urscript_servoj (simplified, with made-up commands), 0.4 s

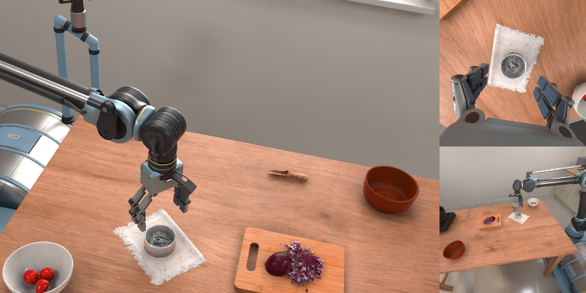R joints -77 16 93 0 90 30, 411 664 114, -1 0 -100, 73 -68 -1, 104. Camera 1342 879 1101, -78 -8 -63, -18 98 10
servoj([-1.3469, 0.2833, 1.6308, -0.0037, 1.5666, 0.5276])
rq_move(34)

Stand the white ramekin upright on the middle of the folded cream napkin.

servoj([-1.3482, 0.2804, 1.5682, -0.0036, 1.5649, 0.5287])
